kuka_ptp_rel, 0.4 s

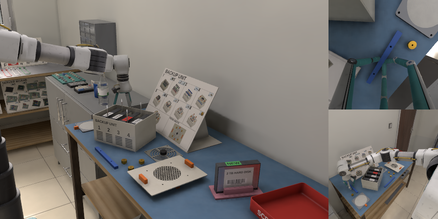R joints 76 1 -97 62 78 -79 -27, 643 75 831, 1 -4 -100, -2 100 -4, 11, tips 0 -17 199, 6 7 197, -6 7 197. Torso joints 420. Base. Camera -35 -1371 1463, 50 79 -35, 85 -53 1

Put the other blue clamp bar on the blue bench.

PTP_REL {A1 0.06, A2 0.20, A3 0.06, A4 0.31, A5 0.05, A6 -0.05, A7 -0.43}
GRIP(27.3)
SET_thumb({thumb_x 0.0, thumb_y -16.1, thumb_z 3.9})
SET_index({index_x 17.3, index_y 11.2, index_z 4.9})
SET_middle({middle_x -18.0, middle_y 11.2, middle_z 4.8})
